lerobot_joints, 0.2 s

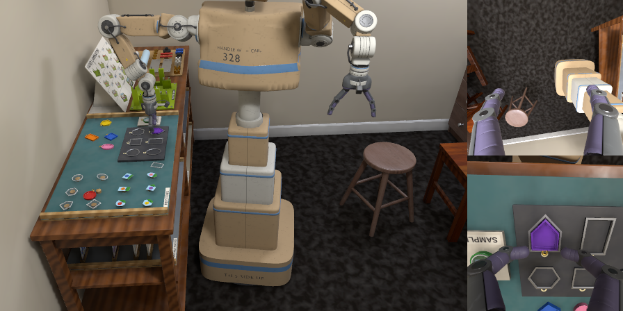R joints 27 96 -104 131 -14 -34 88, 53 -445 41, 1 1 -100, 99 15 1, 44, tips 0 -31 130, 0 30 131. L joints 141 -14 131 110 49 38 -92, 358 387 345, 0 0 -100, 0 -100 0, 126, tips 0 75 146, 0 -74 147. Torso joints 596. Base. Camera 1671 144 1070, -81 -11 -58, -12 99 -1
{"right_j1.pos": 27.0, "right_j2.pos": 96.3, "right_j3.pos": -104.4, "right_j4.pos": 130.6, "right_j5.pos": -14.3, "right_j6.pos": -33.7, "right_j7.pos": 87.7, "right_grip.pos": 35, "right_thumb_x.pos": 0.0, "right_thumb_y.pos": -30.6, "right_thumb_z.pos": 130.0, "right_index_x.pos": 0.0, "right_index_y.pos": 30.3, "right_index_z.pos": 130.7, "left_j1.pos": 141.2, "left_j2.pos": -13.7, "left_j3.pos": 130.6, "left_j4.pos": 110.2, "left_j5.pos": 49.3, "left_j6.pos": 37.9, "left_j7.pos": -92.4, "left_grip.pos": 100, "left_thumb_x.pos": 0.0, "left_thumb_y.pos": 74.5, "left_thumb_z.pos": 146.0, "left_index_x.pos": 0.0, "left_index_y.pos": -74.1, "left_index_z.pos": 146.5, "t1.pos": 595.5, "forward.pos": 0.0, "left.pos": 0.0, "turn_left.pos": 0.0}

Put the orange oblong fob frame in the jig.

{"right_j1.pos": 32.4, "right_j2.pos": 102.0, "right_j3.pos": -103.5, "right_j4.pos": 125.3, "right_j5.pos": -20.1, "right_j6.pos": -22.9, "right_j7.pos": 91.8, "right_grip.pos": 35, "right_thumb_x.pos": 0.0, "right_thumb_y.pos": -30.5, "right_thumb_z.pos": 130.0, "right_index_x.pos": 0.0, "right_index_y.pos": 30.2, "right_index_z.pos": 130.9, "left_j1.pos": 141.2, "left_j2.pos": -13.7, "left_j3.pos": 130.6, "left_j4.pos": 110.2, "left_j5.pos": 49.3, "left_j6.pos": 37.9, "left_j7.pos": -92.4, "left_grip.pos": 100, "left_thumb_x.pos": 0.0, "left_thumb_y.pos": 74.5, "left_thumb_z.pos": 146.0, "left_index_x.pos": 0.0, "left_index_y.pos": -74.1, "left_index_z.pos": 146.5, "t1.pos": 595.5, "forward.pos": -0.1, "left.pos": -0.1, "turn_left.pos": 0.0}
